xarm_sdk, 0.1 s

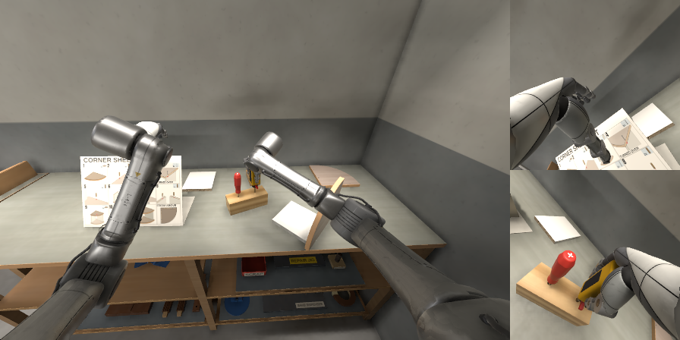R 797 -79 158, 4 -2 -100, 96 28 3, 35, tips 14 23 133, 25 74 135, 8 75 135, -12 71 131. L 732 256 347, 51 18 -84, -86 4 -51, 104, tips 9 10 133, 25 -112 135, 6 -113 135, -11 -113 131. Base. Head -7 32. Camera 147 -10 611, 84 -10 -54, -11 -99 0
right.set_servo_cartesian([796.8, -79.0, 158.0, 178.1, 1.6, 106.2])
right.set_gripper_position(290)
right.move_thumb(14.1, 22.7, 133.2)
right.move_index(24.6, 73.9, 135.1)
right.move_middle(7.7, 74.5, 135.4)
right.move_ring(-11.6, 70.9, 130.9)
left.set_servo_cartesian([731.7, 255.6, 346.6, -149.0, 9.8, -86.6])
left.set_gripper_position(850)
left.move_thumb(8.8, 9.8, 133.1)
left.move_index(25.1, -112.4, 134.9)
left.move_middle(6.5, -112.6, 135.3)
left.move_ring(-11.4, -113.2, 131.3)
base.move(0.0, 0.0, 0.0)
head.move(-6.5, 32.1)

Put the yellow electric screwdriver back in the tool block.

right.set_servo_cartesian([796.1, -78.5, 151.9, 178.1, 1.5, 106.2])
right.set_gripper_position(169)
right.move_thumb(20.1, 69.7, 113.2)
right.move_index(21.7, 43.9, 123.1)
right.move_middle(5.9, 58.2, 129.0)
right.move_ring(-11.6, 62.8, 128.4)
left.set_servo_cartesian([731.2, 255.5, 347.0, -149.0, 9.8, -86.6])
left.move_thumb(8.4, 9.8, 133.1)
left.move_index(25.0, -112.4, 135.1)
left.move_middle(6.5, -112.5, 135.3)
base.move(-0.1, 0.1, 0.0)
